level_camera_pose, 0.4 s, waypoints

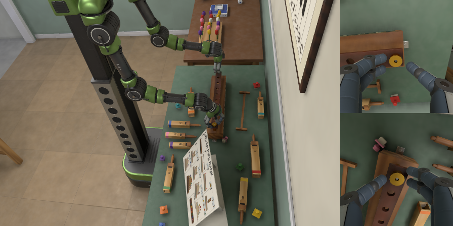R 68 1358 1043, 1 100 0, -97 1 -22, 34, tips 0 -26 145, 12 26 147, -12 25 146. L 140 1340 1494, 1 100 0, 34 -1 94, 34, tips 0 26 145, 12 -25 146, -12 -25 146. Base. Camera 1481, -11 76 64, 99 14 0
R517839511501600500403501478034t500500500i500500500m500500500 L535835623501600500534499594034t500500500i500500500m500500500 B500500500

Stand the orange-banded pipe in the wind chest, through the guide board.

Rt500500499i500499500m500501500 L535831623501600500534499594034m500499500
